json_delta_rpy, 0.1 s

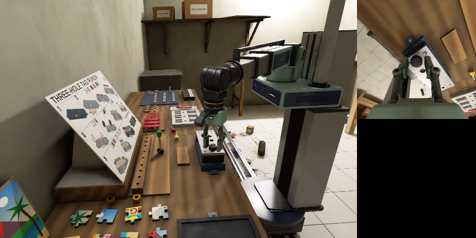R 510 465 93, 0 0 -100, 81 -59 0, 37. Base. Camera 648 1079 443, -3 -93 -37, -100 5 -3

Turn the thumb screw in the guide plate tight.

{"arm": {"rotation": {"roll": 0.0, "pitch": 0.0, "yaw": 12.9}}}
